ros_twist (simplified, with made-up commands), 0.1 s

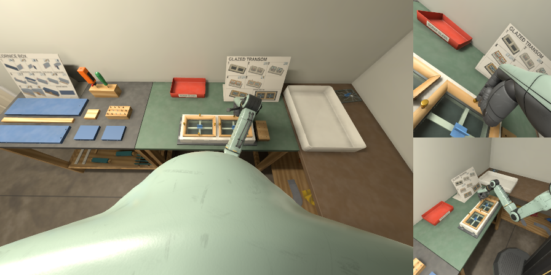R 647 -186 106, 0 0 -100, 100 0 0, 0, tips 27 52 97, 23 57 149, 8 53 90, -13 48 80. Base. Head 0 62. Camera 95 0 813, 47 0 -88, 0 -100 0

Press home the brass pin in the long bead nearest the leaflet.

twist: {linear: {x: -0.031, y: 0.044, z: 0.074}, angular: {x: 0.00, y: 0.00, z: 0.00}}
gripper: {position: 0.000}
thumb: {thumb_x: 0.000, thumb_y: 0.000, thumb_z: 0.000}
index: {index_x: 0.010, index_y: -0.019, index_z: -0.009}
middle: {middle_x: 0.000, middle_y: 0.000, middle_z: 0.000}
ring: {ring_x: 0.000, ring_y: 0.000, ring_z: 0.000}
cmd_vel: {linear: {x: 0.000, y: 0.000}, angular: {z: 0.00}}
head: {pan: 0.00, tilt: 0.00}
